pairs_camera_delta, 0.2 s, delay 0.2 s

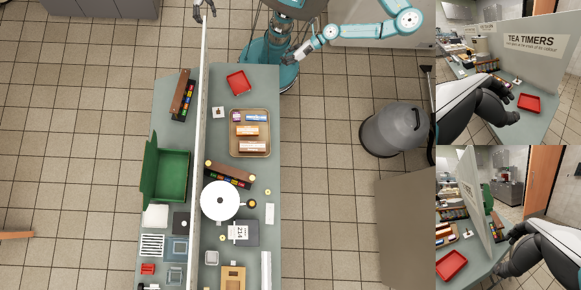R -48 -615 1461, 36 71 61, -83 55 -14, 57, tips 15 11 125, 24 82 125, 7 82 125. L 317 -424 1423, -57 -10 82, 47 -86 22, 26, tips 15 -26 124, 23 -68 125, 6 -68 125. Base. Camera 1504, 0 -25 -97

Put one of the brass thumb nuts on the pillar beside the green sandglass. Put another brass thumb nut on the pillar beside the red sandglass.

R: position x=+0 y=+0 z=+0 rotation rx=+0.1 ry=+0.0 rz=+0.0 grip=+1 thumb thumb_x=+0 thumb_y=+0 thumb_z=+0 index index_x=+0 index_y=+1 index_z=+0 middle middle_x=+0 middle_y=+0 middle_z=+0 | L: position x=+0 y=+1 z=+0 grip=+1 thumb thumb_x=+0 thumb_y=+1 thumb_z=+0 index index_x=+0 index_y=+0 index_z=+0 | base forward=+9 left=+100 turn_left=-6.8
